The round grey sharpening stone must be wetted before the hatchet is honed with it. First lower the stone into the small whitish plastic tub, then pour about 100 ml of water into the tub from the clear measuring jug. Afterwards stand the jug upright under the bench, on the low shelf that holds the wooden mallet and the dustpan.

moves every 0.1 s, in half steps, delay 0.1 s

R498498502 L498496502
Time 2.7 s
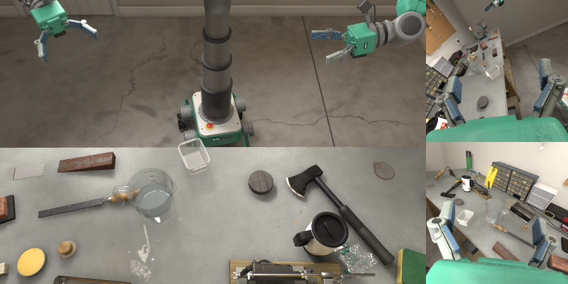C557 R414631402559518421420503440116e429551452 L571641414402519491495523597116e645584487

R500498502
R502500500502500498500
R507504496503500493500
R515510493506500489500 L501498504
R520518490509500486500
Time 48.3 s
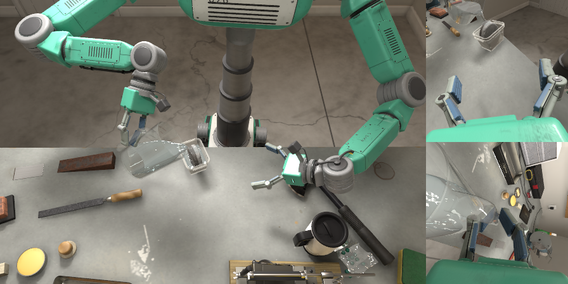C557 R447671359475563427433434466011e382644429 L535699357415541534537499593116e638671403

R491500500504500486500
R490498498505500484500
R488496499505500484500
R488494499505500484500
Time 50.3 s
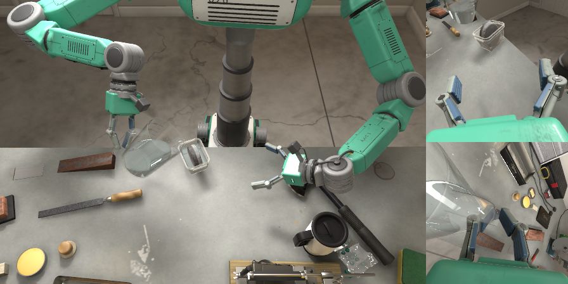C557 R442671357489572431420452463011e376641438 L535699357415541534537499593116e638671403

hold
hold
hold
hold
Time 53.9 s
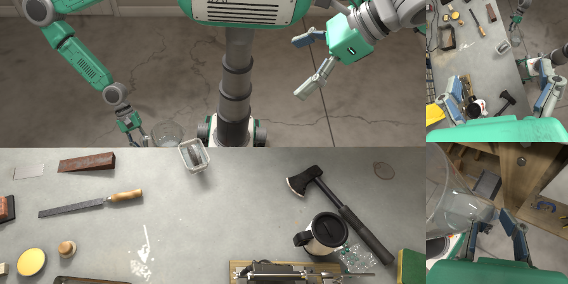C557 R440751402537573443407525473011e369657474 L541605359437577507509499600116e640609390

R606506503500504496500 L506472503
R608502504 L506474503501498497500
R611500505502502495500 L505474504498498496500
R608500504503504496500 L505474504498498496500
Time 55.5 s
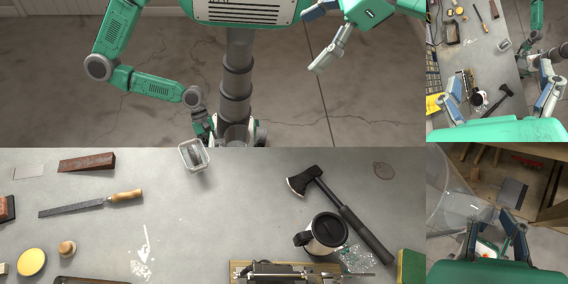C557 R501755403533573440405525479011e404696457 L543592360441581503505500600116e635598391

L500498504
L498498505
hold
hold
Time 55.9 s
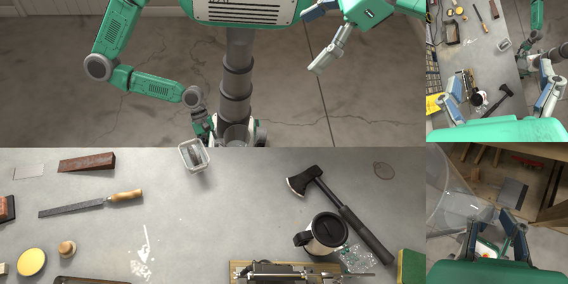C557 R501755403533573440406526479011e404696457 L543592360441581503505500600116e635598391

hold
R501498502500500496500 L499498503
R501502502e500508504 L499504503e496510497
R499508503e500516504 L500510504e496518497
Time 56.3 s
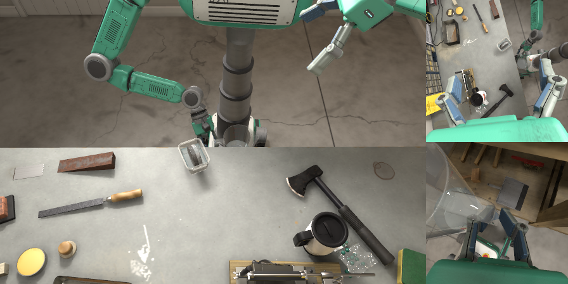C557 R501756402533573440406526479011e404697457 L543593360441581503505500600116e635598391

R500514504e500520500 L500516504e496524497
R499520503e499524498 L499522503e496528497
R499526503e499532498 L499530503e497534499
R499532503e499538498 L499536503e497540499
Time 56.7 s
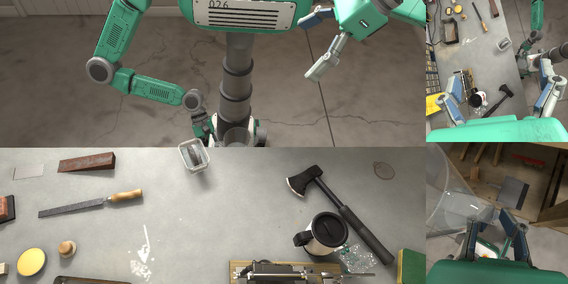C557 R501761403533573440406526479011e404703458 L543599360441581503505500600116e635604391

R501538502e501542497 L500540504e499544498
R501544502e502544499 L500546504e499548498
R499550503e503546501 L499552503e501552497
R499548503e503544501 L499550503e501550497
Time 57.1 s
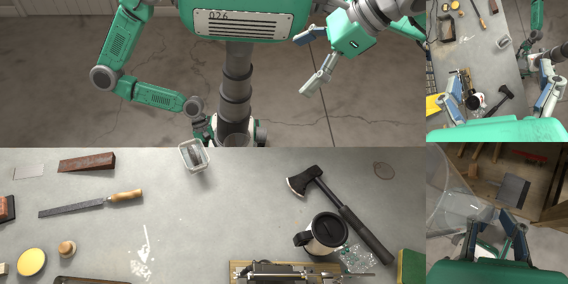C557 R501772403533573440406526479011e404713458 L543609360441581503505500600116e635615391

R499540503e502542499 L500542504e499546498
R499534503e499540498 L500536504e497542499
R499534503e499540498 L499536503e497542499
R499536503e499542498 L499538503e497544499
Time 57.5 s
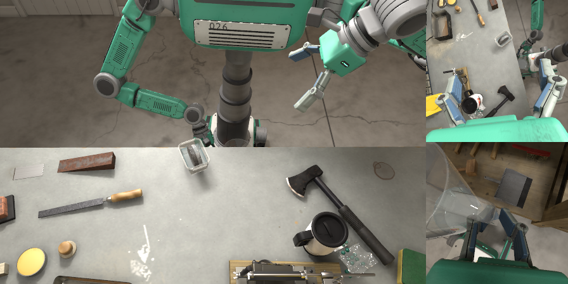C557 R501782403533573440406526479011e404722458 L543619360441581503505500600116e635624391

R499538503e499542498 L499540503e497546499
R501538502e499542498 L500540504e499546498
R500540500e502542499 L500542504e499546498
R499536503e500542500 L501540502e499544498
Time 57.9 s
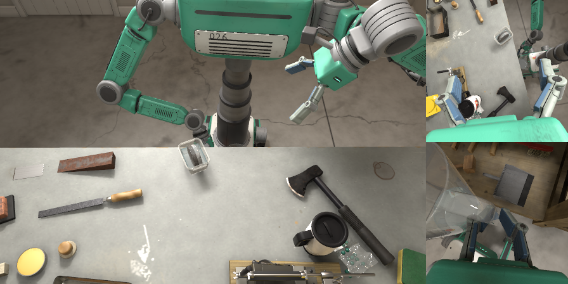C557 R501791403533573440406526479011e404732458 L543628360441581503505500600116e635634391

R499538503e499542498 L501540502e497544499
R499540503e499544498 L499540503e497546499
R499542503e500544500 L499542503e499548498
R499538503e500542500 L499540503e497546499
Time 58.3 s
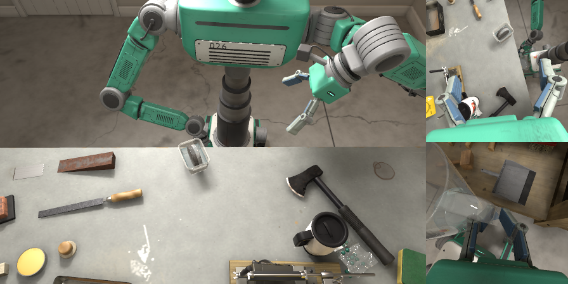C557 R501801403533573440406526479011e404741458 L543638360441581503505500600116e635643391

R501534502e499540498 L500538504e497542499
R501536502e501542497 L500540504e499544498
R499540503e500544500 L499542503e499546498
R499538503e500544500 L499540503e496546497
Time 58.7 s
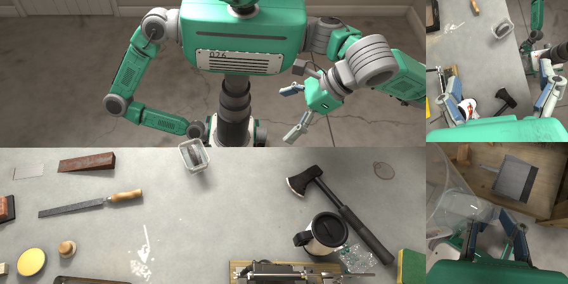C557 R501811403533573440406526479011e404751458 L543648360441581503505500600116e635653391

R498538501e499542498 L499540503e497546499
R500538500e499542498 L499542503e499546498
R499540503e500542500 L501542502e499546498
R500536504e500542500 L501538502e497544499
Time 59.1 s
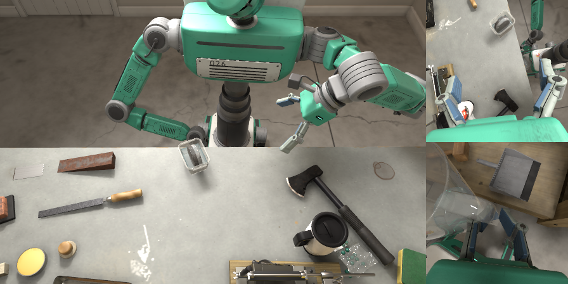C557 R501820403533573440406526479011e404760458 L543657360441581503505500600116e635663391

R499540503e500542500 L499540503e499544498
R500540500e502542499 L500542504e499544498
R501536502e502542499 L499540503e499544498
R501534502e499542498 L499536503e497542499
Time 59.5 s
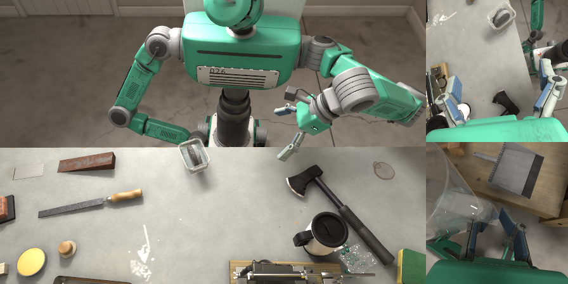C557 R501830403533573440406526479011e404770458 L543667360441581503505500600116e635672391

R499538503e499542498 L499540503e497546499
R498540501e500542500 L499542503e499546498
R499536503e500542500 L501540502e499544498
R501536502e500542500 L502538504e499544498
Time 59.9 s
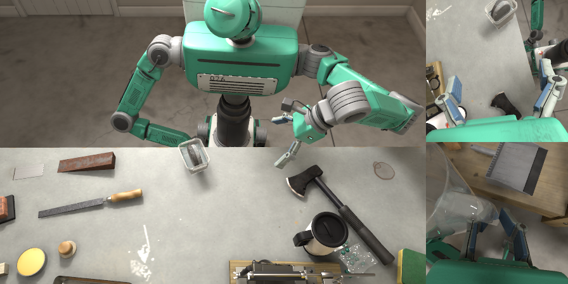C557 R501839403533573440406526479011e404779458 L543676360441581503505500600116e635681391

R499538503e500542500 L500540504e499544498
R498538501e500542500 L499540503e497544499
R499532503e499542498 L499534503e496542497
R501528502e498540496 L499528503e495540498
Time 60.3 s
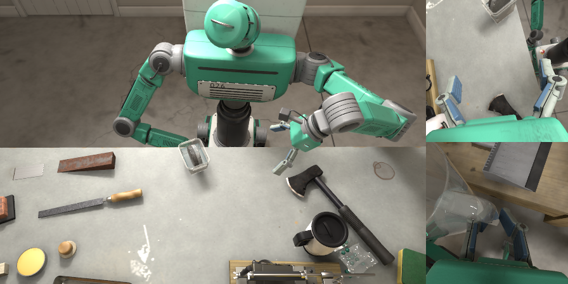C557 R501848403533573440406526479011e404789458 L543685360441581503505500600116e635690391

R501522502e498532496 L499524503e495532498
R500514500e499522498 L499518503e497522499
R501506502e500512500 L499510503e499514498
Re501506502
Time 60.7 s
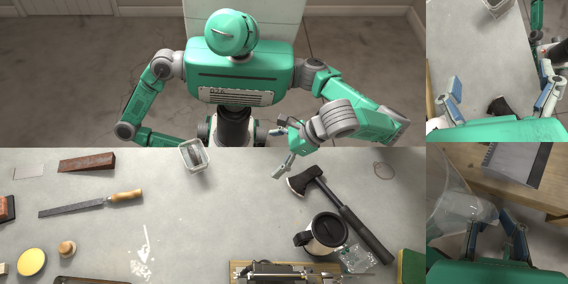C557 R501852403533573440406526479011e404794457 L543689360441581503505500600116e634695391

R499498503
hold
hold
R501496502
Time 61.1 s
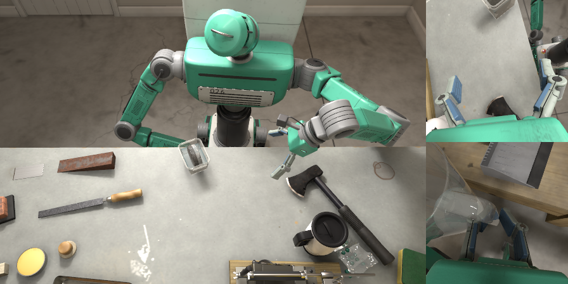C557 R501852403533573440406526479011e404794458 L543689360441581503505500600116e634695391

hold
Re501494484
Re497484465
Re496476450
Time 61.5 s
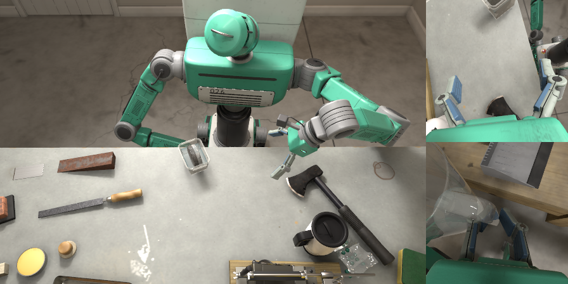C557 R501853403533573440406526479011e404794457 L543689360441581503505500600116e634695391

Re496468432
R502494499e497458413
R512496489501502497500e511456392
R522500473501506497500e530486437
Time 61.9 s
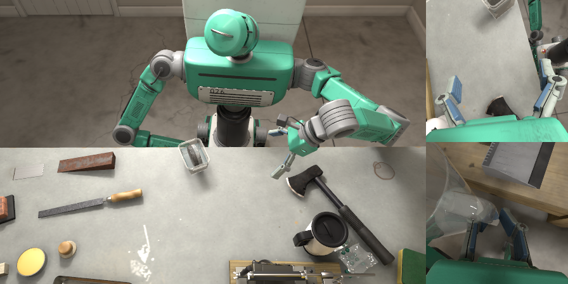C557 R502852401533573439406526480011e404788444 L543689360442581503505500600116e634695391

R545506465503508496500e550514467
R557504449501508497500e566520467
R568506439500510496500 L501498502
R572508435500512496500
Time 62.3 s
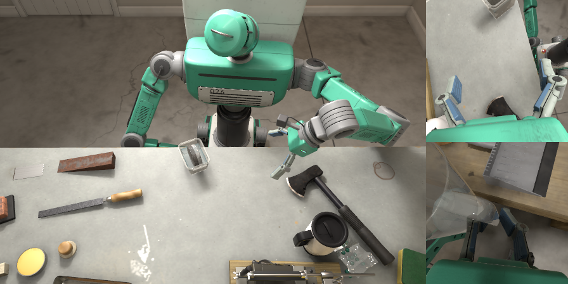C557 R514855391528573438404526487011e418792437 L543690360442581503505500600116e634696391

R575506431500512496500
R575506431500512496500
R574508434500512496500
R574508434500510496500
